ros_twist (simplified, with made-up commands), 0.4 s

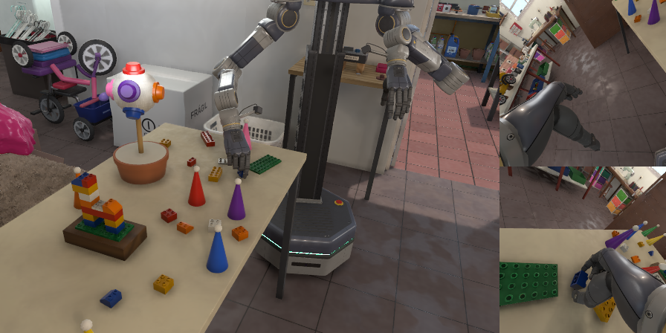R 551 -320 771, -2 5 -100, 93 38 0, 28, tips 15 17 124, 15 76 125, 6 43 74, -10 40 66, -21 38 59. L 431 147 975, -1 0 -100, -100 0 1, 96, tips 15 12 123, 21 -106 124, 4 -106 125, -13 -107 122, -28 -104 102. Base. Camera 1682 -276 1422, -87 -1 -49, -5 100 5

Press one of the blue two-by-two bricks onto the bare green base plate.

right_twist: {linear: {x: 0.001, y: -0.005, z: -0.002}, angular: {x: 0.64, y: 0.27, z: 0.00}}
right_gripper: {position: 0.028}
right_thumb: {thumb_x: 0.000, thumb_y: 0.000, thumb_z: 0.000}
right_index: {index_x: 0.000, index_y: 0.000, index_z: 0.000}
right_middle: {middle_x: 0.000, middle_y: 0.000, middle_z: 0.000}
right_ring: {ring_x: 0.000, ring_y: 0.000, ring_z: 0.000}
right_little: {little_x: 0.000, little_y: 0.000, little_z: 0.000}
left_twist: {linear: {x: 0.000, y: 0.000, z: 0.000}, angular: {x: 0.00, y: 0.00, z: 0.00}}
left_gripper: {position: 0.096}
left_thumb: {thumb_x: 0.000, thumb_y: 0.000, thumb_z: 0.000}
left_index: {index_x: 0.000, index_y: 0.000, index_z: 0.000}
left_middle: {middle_x: 0.000, middle_y: 0.000, middle_z: 0.000}
left_ring: {ring_x: 0.000, ring_y: 0.000, ring_z: 0.000}
left_little: {little_x: 0.000, little_y: 0.000, little_z: 0.000}
cmd_vel: {linear: {x: 0.000, y: 0.000}, angular: {z: 0.000}}
